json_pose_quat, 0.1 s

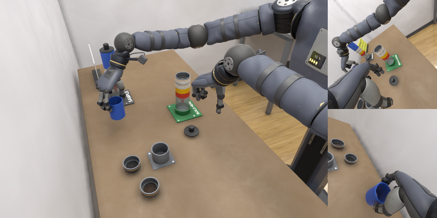R 715 -316 119, 1 0 -100, 88 48 0, 51, tips 15 12 124, 24 78 125, 6 78 125, -10 40 59, -21 40 53. L 447 -104 179, 0 0 -100, -17 99 0, 71, tips 15 -3 124, 24 -89 125, 6 -89 125, -10 -40 66, -21 -40 59. Camera 781 387 630, -27 -73 -63, -92 38 -5
{"right": {"position": [0.715, -0.316, 0.119], "rotation": [0.003, 0.511, 0.860, 0.001], "gripper": 0.051, "thumb": [0.015, 0.012, 0.124], "index": [0.024, 0.078, 0.125], "middle": [0.006, 0.078, 0.125], "ring": [-0.010, 0.040, 0.059], "little": [-0.021, 0.040, 0.053]}, "left": {"position": [0.447, -0.104, 0.179], "rotation": [0.001, 0.086, -0.996, -0.001], "gripper": 0.071, "thumb": [0.015, -0.003, 0.124], "index": [0.024, -0.089, 0.125], "middle": [0.006, -0.089, 0.125], "ring": [-0.010, -0.040, 0.066], "little": [-0.021, -0.040, 0.059]}}

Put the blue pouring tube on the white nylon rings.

{"right": {"position": [0.677, -0.313, 0.160], "rotation": [-0.001, 0.489, 0.873, 0.000], "gripper": 0.036, "thumb": [0.016, 0.031, 0.122], "index": [0.023, 0.069, 0.124], "middle": [0.006, 0.069, 0.123], "ring": [-0.010, 0.041, 0.057], "little": [-0.021, 0.040, 0.052]}, "left": {"position": [0.447, -0.104, 0.180], "thumb": [0.015, -0.004, 0.124], "middle": [0.006, -0.090, 0.125]}}
